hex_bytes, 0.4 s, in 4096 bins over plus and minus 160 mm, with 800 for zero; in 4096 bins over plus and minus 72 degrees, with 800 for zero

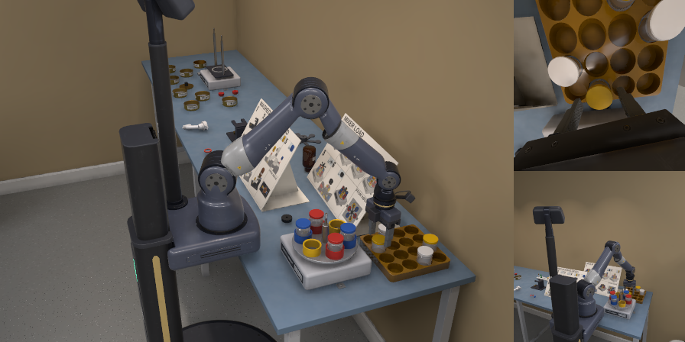R 370 1036 1396, -1 100 0, 48 1 -88, 64. Base. Camera 1111, -1 49 87, 100 2 0

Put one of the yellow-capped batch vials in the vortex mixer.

8067FE8828008008006A9800800800
